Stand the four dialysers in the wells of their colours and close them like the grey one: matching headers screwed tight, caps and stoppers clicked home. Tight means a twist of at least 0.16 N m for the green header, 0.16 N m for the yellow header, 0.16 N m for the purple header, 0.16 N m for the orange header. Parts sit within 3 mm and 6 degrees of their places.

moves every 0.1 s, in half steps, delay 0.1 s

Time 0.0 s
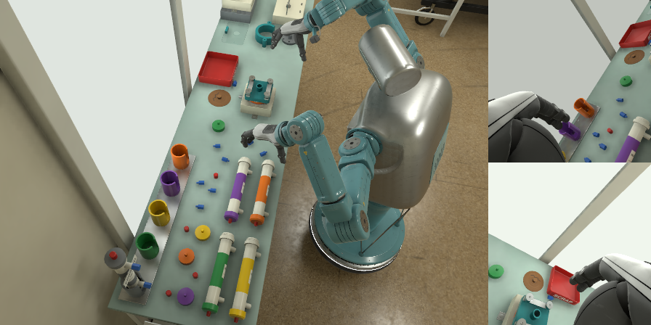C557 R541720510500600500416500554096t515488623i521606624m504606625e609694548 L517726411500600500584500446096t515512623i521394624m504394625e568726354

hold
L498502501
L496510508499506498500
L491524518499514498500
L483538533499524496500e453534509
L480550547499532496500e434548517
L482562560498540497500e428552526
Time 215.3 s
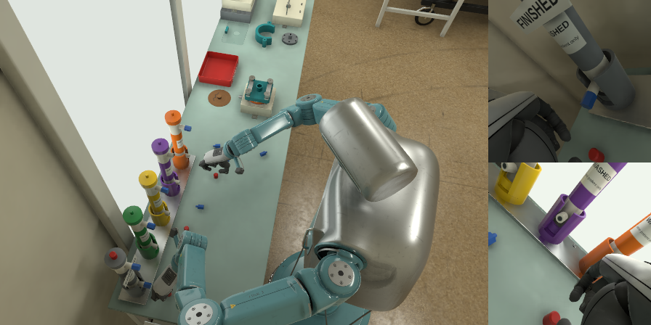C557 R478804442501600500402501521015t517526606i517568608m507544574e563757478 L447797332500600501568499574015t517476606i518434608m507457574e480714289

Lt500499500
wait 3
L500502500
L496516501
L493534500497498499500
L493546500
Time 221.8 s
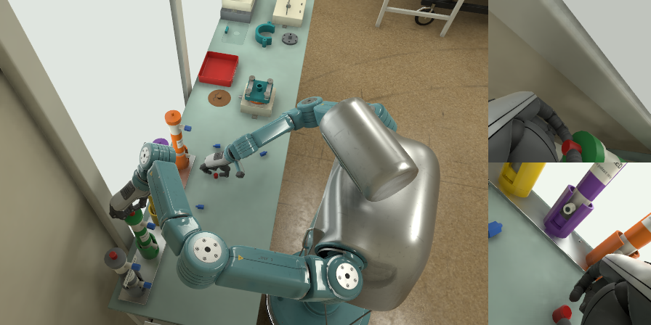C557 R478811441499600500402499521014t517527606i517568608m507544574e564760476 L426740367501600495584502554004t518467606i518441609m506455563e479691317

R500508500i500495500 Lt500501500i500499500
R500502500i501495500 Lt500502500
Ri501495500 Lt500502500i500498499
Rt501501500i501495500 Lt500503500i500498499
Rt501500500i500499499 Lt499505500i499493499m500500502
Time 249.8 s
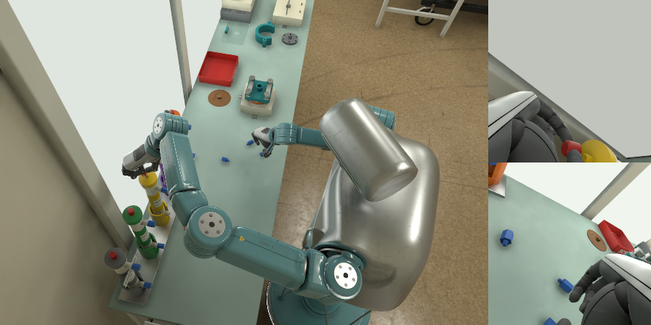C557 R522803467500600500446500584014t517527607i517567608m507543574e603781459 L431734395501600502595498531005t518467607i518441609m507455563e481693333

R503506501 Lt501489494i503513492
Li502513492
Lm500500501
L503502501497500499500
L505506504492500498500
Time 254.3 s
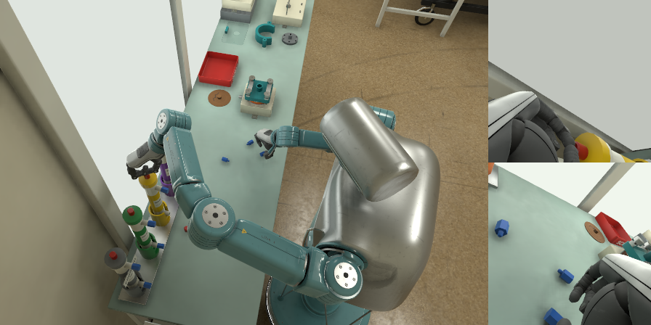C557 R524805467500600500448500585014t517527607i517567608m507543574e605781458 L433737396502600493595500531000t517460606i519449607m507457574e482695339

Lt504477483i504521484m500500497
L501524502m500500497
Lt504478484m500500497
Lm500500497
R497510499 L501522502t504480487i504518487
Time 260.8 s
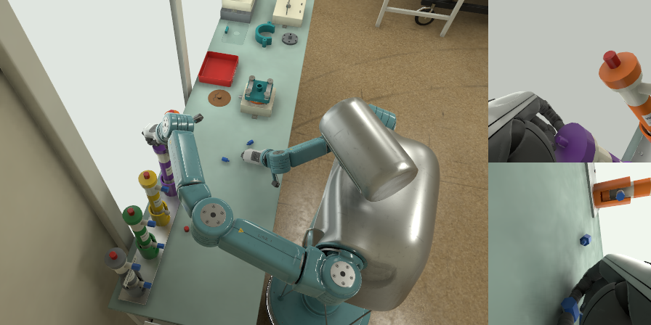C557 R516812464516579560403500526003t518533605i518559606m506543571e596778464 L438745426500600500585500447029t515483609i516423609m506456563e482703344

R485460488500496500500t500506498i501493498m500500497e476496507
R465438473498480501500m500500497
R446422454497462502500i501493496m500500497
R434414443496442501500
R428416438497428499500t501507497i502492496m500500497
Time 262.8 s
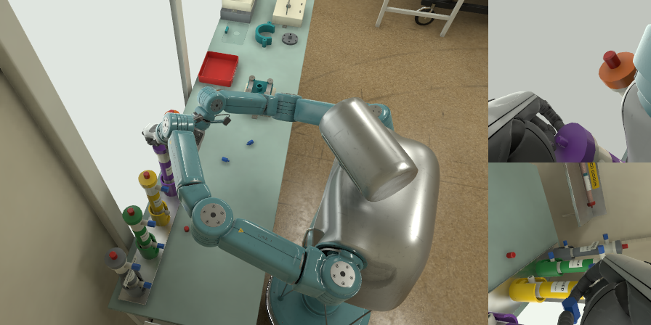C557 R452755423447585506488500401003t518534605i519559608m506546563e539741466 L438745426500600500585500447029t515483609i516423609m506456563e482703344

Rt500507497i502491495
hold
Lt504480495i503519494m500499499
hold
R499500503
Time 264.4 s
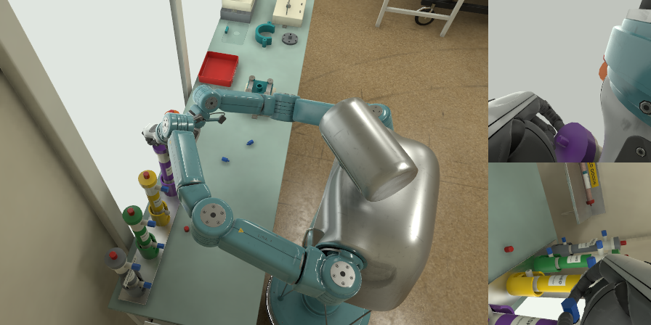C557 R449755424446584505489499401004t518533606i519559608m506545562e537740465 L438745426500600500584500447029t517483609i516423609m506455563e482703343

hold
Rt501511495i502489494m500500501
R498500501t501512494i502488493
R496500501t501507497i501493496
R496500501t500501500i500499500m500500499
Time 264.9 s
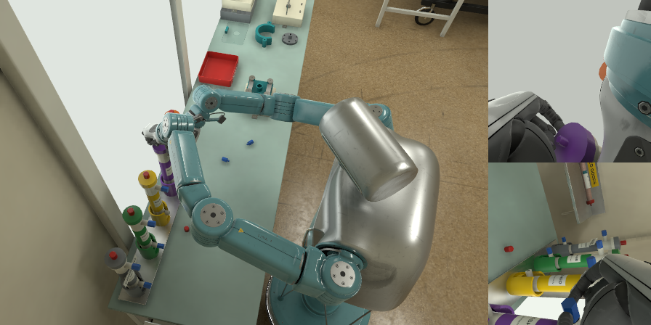C557 R448755424446584505489499401004t518533606i519559608m506545562e537740465 L438745426500600500585500447029t516483609i516423609m506455563e482703343

Rt500499500i500501500m500500499
R498500501t500498500i500501500
Rt500497500i500502500
Rt499497500i500502500
Rt499494500i499507500m500500502
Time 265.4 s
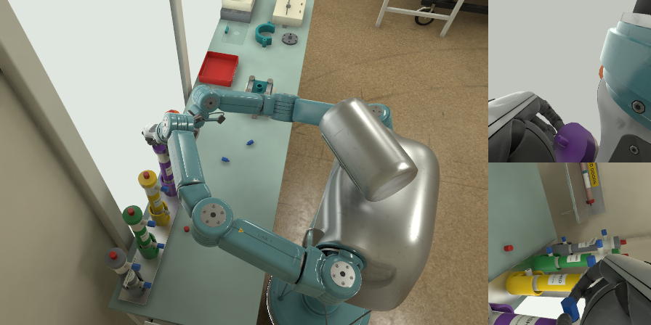C557 R448755424446584506489499401008t518530606i518562608m506545562e536739464 L438745426500600500585500447029t515483609i516423610m506455563e482703344

Rt499496500m500498508
R504500499t499498500i499504500m500496509
R514500496m500499508
R523500495m500501508
R527500494m500501504
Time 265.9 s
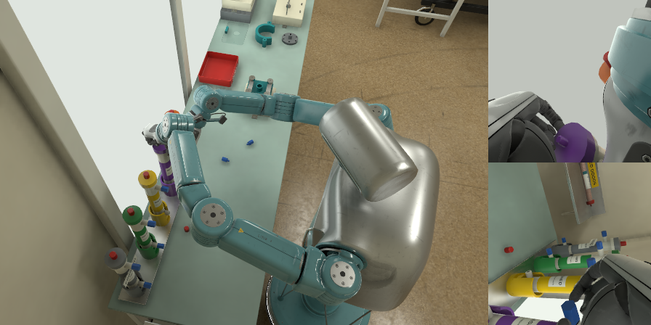C557 R450755424446584506488499401014t517527606i517567608m506543573e538741466 L438745426500600500585500447029t515483609i516423610m506455563e482703343

R523500495t501504500i501495500
Rt501505500
Ri500494500
Ri500495500
Rt500502500i501495500
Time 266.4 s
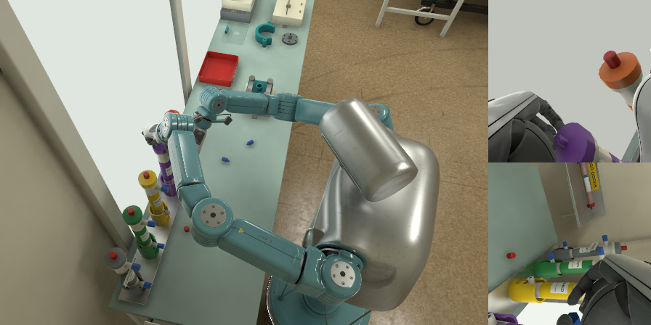C557 R453755423446584506488499401006t518531606i518562608m506543574e540742467 L438745426500600500585500447029t515483609i516423610m506455563e482703343

Ri501494500
Rt500503500i501494500
Rt500503500i501494500
R498498501t500504500
R494498502t500504500i500497499
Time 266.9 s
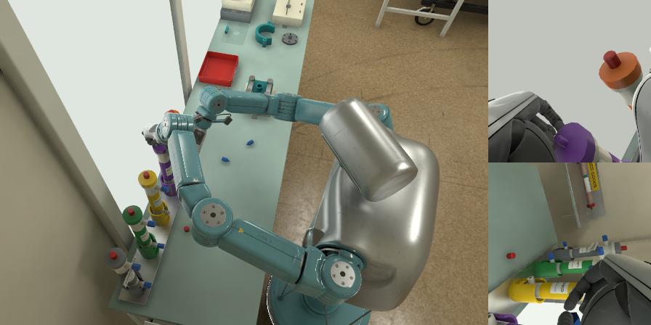C557 R453755423446584506489499401000t518535607i520552608m506543574e539742467 L438745426500600500585500447029t515483609i516423610m506455563e482703343

R488500503
R483500504t500503500
R479500504t499504500
R474500505
R471500507t498503500
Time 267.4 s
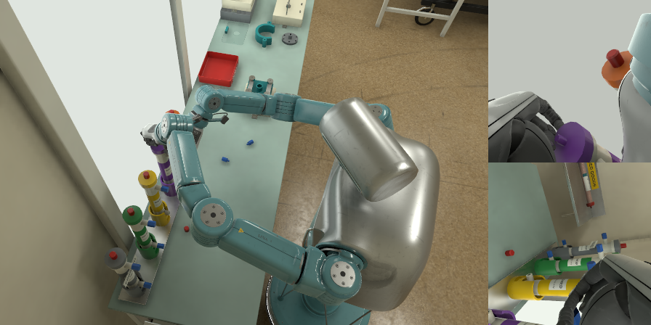C557 R450755424447584505489499401000t520540606i519552607m506543574e537740465 L437745425499600500585501447027t514480609i515419611m506455563e482703343

R471502510 Lt504484495i504524492
R471502510t498500500i500498500 Lt503485496i504526490
R475504509t499510494i502490494m500500497
R478504510t501518487i504482488 Li505528490
Rt501523484i505480485m500500497
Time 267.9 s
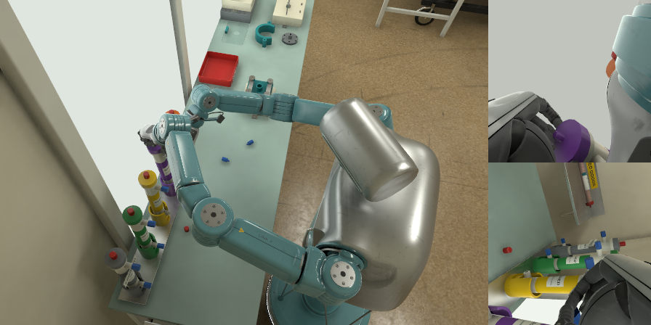C557 R448755424447584505490499401000t521541604i520551605m507543573e536739464 L436745425499600500585500448026t514475609i514415611m506454563e483703344

Rt501522485m500500497
R485504510t501520486i504482487 Lt502493498i502519496
R497504507t499510494i502492495m499500500 L518500505t501499500i500504500
R511504505t497494501i499508501m500500502 L516498506t500501501i500500501
R519502500t496486503i497516503m500501503 Lt500502503i500500503
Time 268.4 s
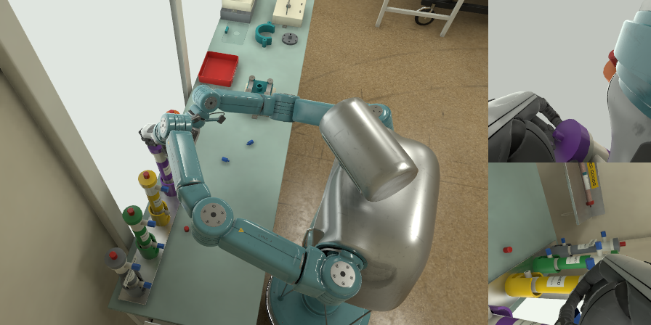C557 R449755424446584505489499401000t521541604i520552605m506543571e537740465 L438745426500600500585500447027t513476609i514412611m506455562e483703344

R530498495i498516503m500500502 Lt500502504i500499504
R541488492t498488503m500500502
R545482492501500497500t499495500m500500502 L500492500t499500502
R547482495500500493500t500498499 L500468500t500500501i500501500
R549482506497500485500 L502448499500502500500
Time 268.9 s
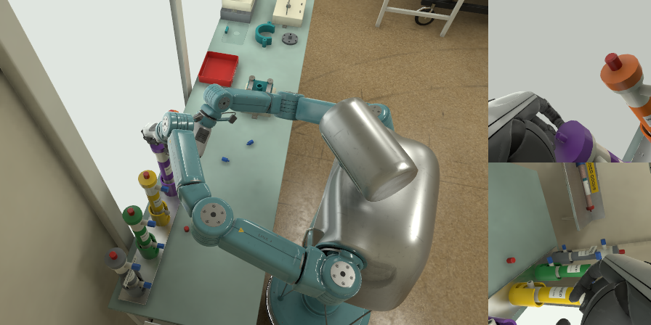C557 R460752422448585506488500401015t517526607i517568608m506544574e542742470 L438742426499600500585500447030t512478613i514412615m506455562e483701344

R554482527496500476500 L505444497500504500500
R558484548496500469500 L517454489500506500500t503506494i501509494m500502512
R562484565495500463500 L542474470500510500500t503501493i502514493e485476448
R560482568496500464500 L568492448500514500500t503498494i502515494
R550486558499500477500 L591506430499520498500t502494498i502511498
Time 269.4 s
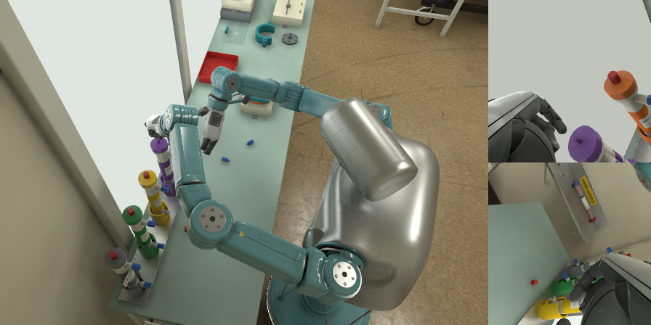C557 R476748435473596502488499401015t517526606i517568608m506544574e546737477 L447732420499600500580501440023t516479607i516425608m506457574e480695333

R534492540501498490500 L598524423499524498500t501498498i501503498
R515498519 L588550420499528498500t500504500i500501500e484524396
R503500505 L566578423499530498500t500501500i500502500e489538404
L532604433498532497500t500499500e493556413
L505622446499532496500t500496500e497570427
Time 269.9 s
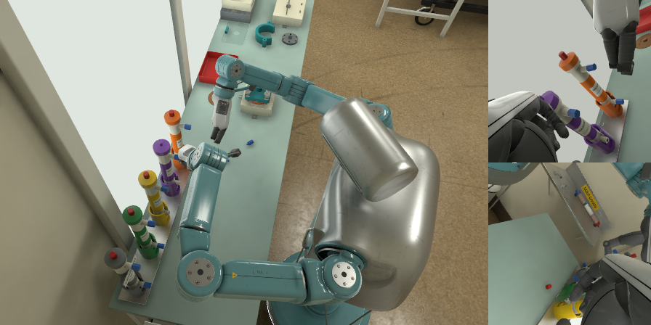C557 R481747441477597502489500401015t517526606i518568608m506544574e549736480 L466745402498600500564501423019t517478607i517431608m506457574e477700312

L484628458501532497500t500494498i501506498m500500499e502572446
L472628466499532498500t500499500i500501500m499500500e506568458
L467628469499528498500t500498499i500503499m500500499e507562471
R500500500 L467630472500526500500t500501501i499497501m500500501e508558483
L469626475500522500500
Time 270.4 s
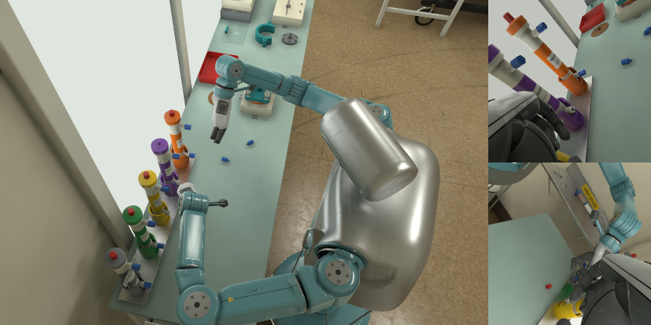C557 R481747441477597502489500401015t517526606i517568608m506544574e549736480 L460783390500600500538500407013t517473606i517434607m506457574e478721297

L477614479500516500500
L485588488501510502500i500499500
L494560494501506502500
L499528498
hold
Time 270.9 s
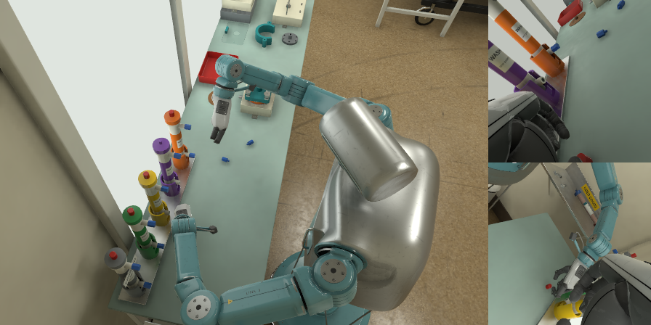C557 R481746441477597502489500401015t517526606i518568608m506544574e549736480 L456804387500600500529500404015t517474606i517432608m506457575e480731298

L498498501
hold
hold
hold
hold
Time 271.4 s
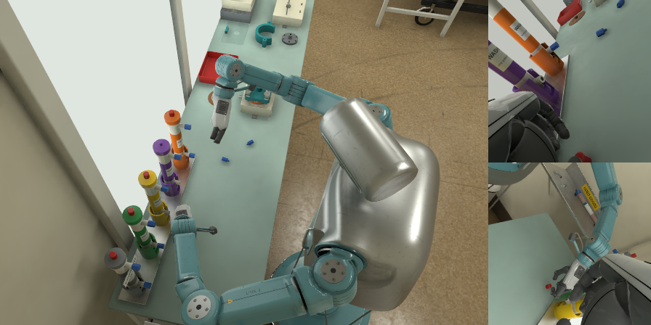C557 R481746441477597502489500401015t517526606i518568608m506544574e549736480 L456804387500600500529500404015t517474606i517432608m506457575e480731298

hold
hold
hold
hold
hold
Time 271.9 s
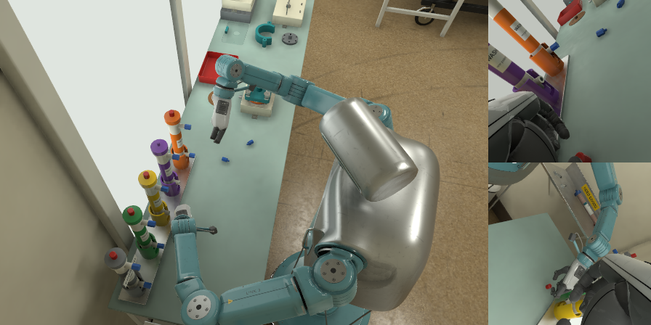C557 R481746441477597502489500401015t517526606i518568608m506544574e549736480 L456804387500600500529500404015t517474606i517432608m506457575e480731298

hold
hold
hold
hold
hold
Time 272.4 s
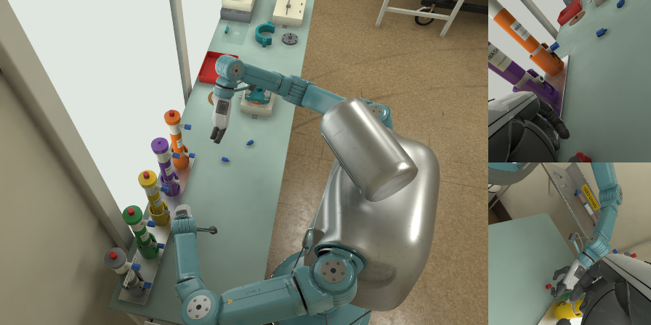C557 R481746441477597502489500401015t517526606i518568608m506544574e549736480 L456804387500600500529500404015t517474606i517432608m506457575e480731298

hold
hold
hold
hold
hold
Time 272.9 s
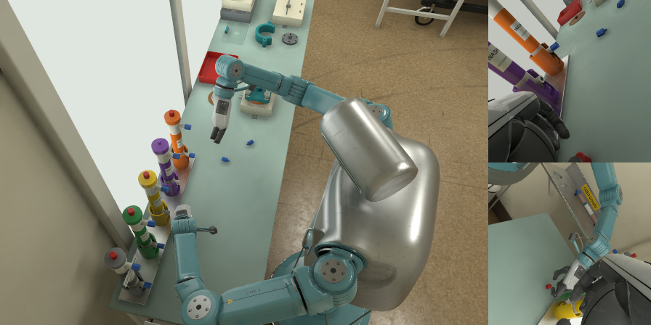C557 R481746441477597502489500401015t517526606i518568608m506544574e549736480 L456804387500600500529500404015t517474606i517432608m506457575e480731298

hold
L493514497500498500500
L487530494
L489536495
L495532496t501497500i500503500
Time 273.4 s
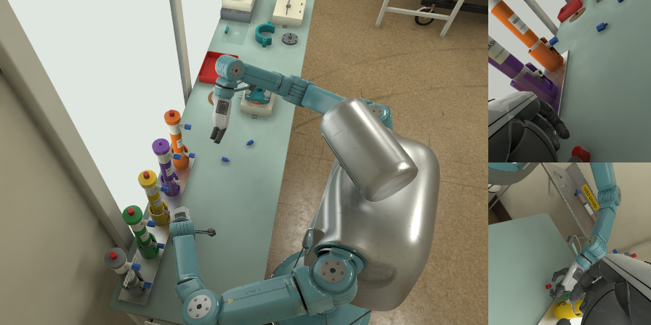C557 R481747441477597502489500401015t517526606i517568608m506544574e549736480 L454809387500600500530500405015t517474606i517432608m506457575e480734299

L497520499498498501500t501495500i501505500
hold
L500502500500500500500i500505500
Li500505500
Lt500499500i500505500
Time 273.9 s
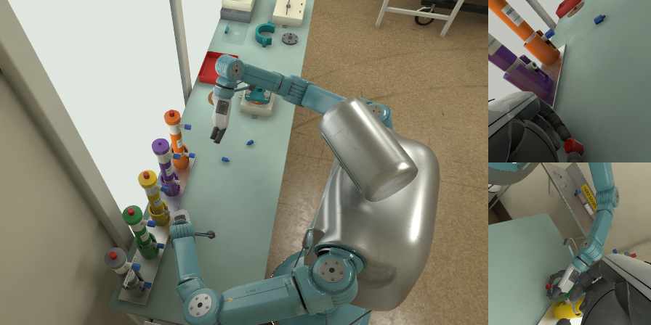C557 R481746441477597502489500401015t517526606i517568608m506544574e549736480 L454811386500600500531500405007t518469606i518438608m506457575e480735300

Lt500498500i501505500
Lt500497498i501504498m500500499
Lt501487493i502512492m500500497
Lt503478487i504519486
L503482505t503477486i505521485m500500497e496484501
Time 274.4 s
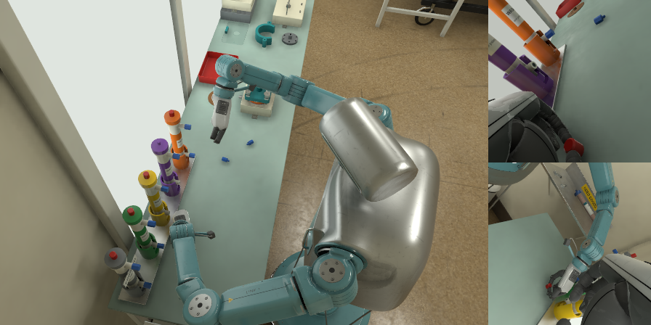C557 R481746441477597502489500401015t517526606i518568608m506544574e549736480 L454811386500600500531500405004t517467606i518441607m506457572e480735300

L508458512t503475485i505523484m500500497
L520432527500496500500t504475485m500500497
L535414546500490500500m500500497
L548406562500484500500t505476484i505524483m500500497
L556406573500480500500
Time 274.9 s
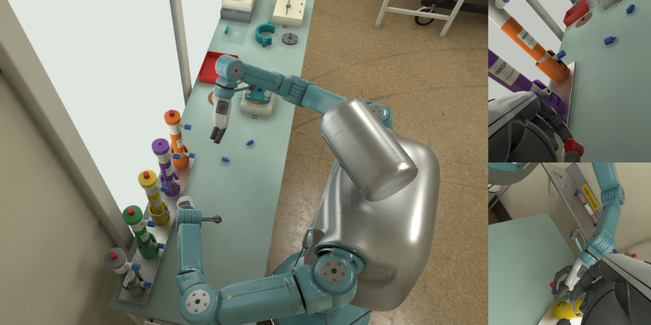C557 R481746441477597502489500401015t517526606i518568608m506544574e549736480 L461793396500600500537500407003t516467606i519441608m506457568e478728303

L551404577498478501500i505524482m500500497e486460567
L542402578498478501500e490452579
L521396572500476500500m500500497e496446577
L496388567500474500500e503442573
L467388555500476500500e508440562
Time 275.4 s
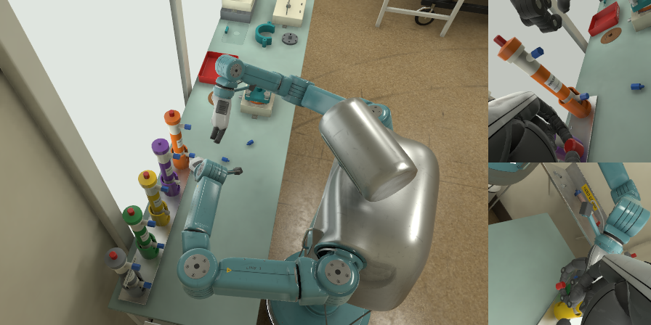C557 R481746441477597502489500401015t517526606i518568608m506544574e549736480 L468765416499600499557500418003t516467607i518441608m506457564e476715323

L442394543500478500500m500499499e511442553
L423400532500478500500
L413404524500480500500
L412416520501484502500
L417432519501486502500
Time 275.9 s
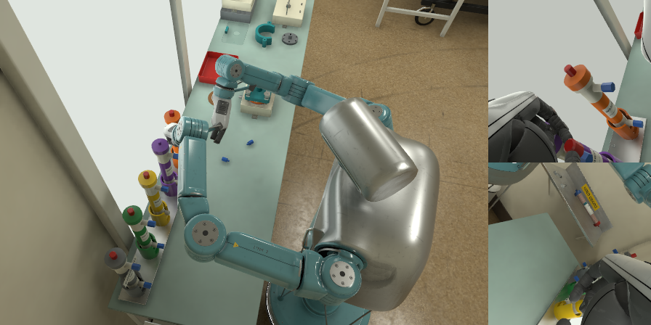C557 R481747441477597503489500401015t517526606i518568608m506544574e549736480 L449738424500600499571499430003t516467607i518441608m506456563e480701337

L432462514
L455494508499496503500
L476508504t506476483m500499500
hold
hold
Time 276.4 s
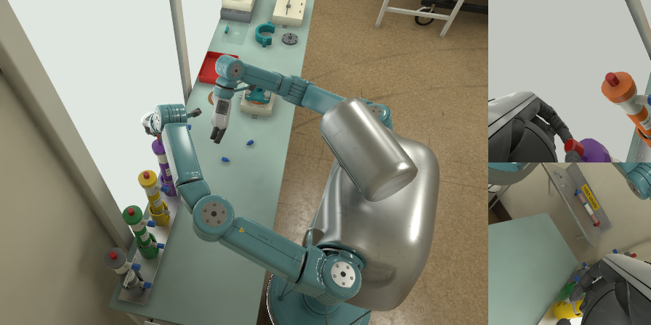C557 R481747441477597502489500401015t517526606i517568608m506544574e549736480 L438734427499600498574499433003t517467607i518441608m506455563e483700345

L497500499
hold
L499502498503500501500
L498506497504500499500
L497508495506500498500
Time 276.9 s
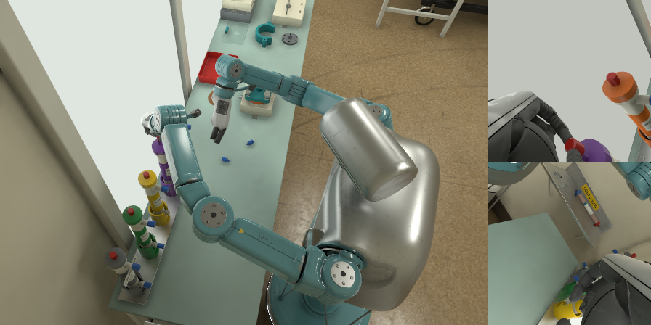C557 R481746441477597502489500401015t517526606i518568608m506544574e549736480 L438735426499600500574501433004t518467607i518441609m506455563e483701343

L497508495506500498500
L497510495504500499500
L498520497
L500520500
L500512500
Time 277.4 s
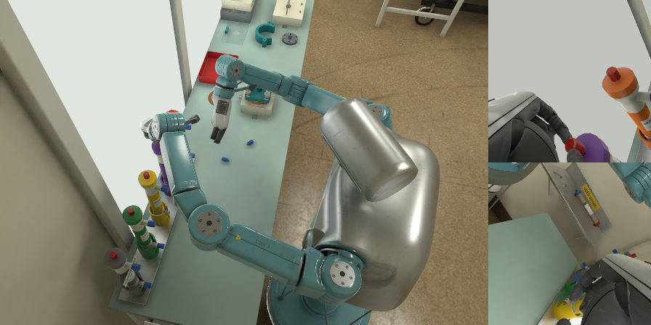C557 R481746441477597502489500401015t517526606i518568608m506544574e549736480 L437738425500600503574503433004t519467607i518441609m506455563e481703340

hold
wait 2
L500504500
L500510500
L500514500
L500520500
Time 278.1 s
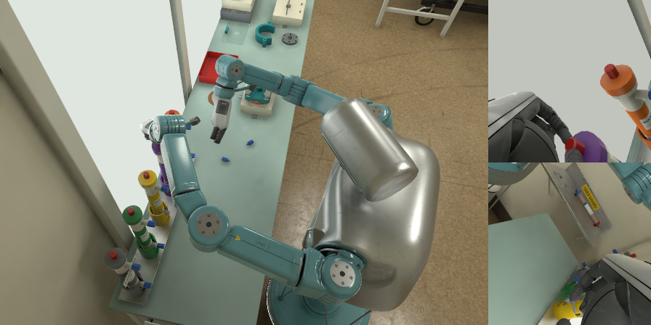C557 R481746441477597502489500401015t517526606i517568608m506544574e549736480 L437739425499600504574503433004t519467607i518441609m506455563e481704340

L498524501
L498528501e499506498
L500530500
hold
hold
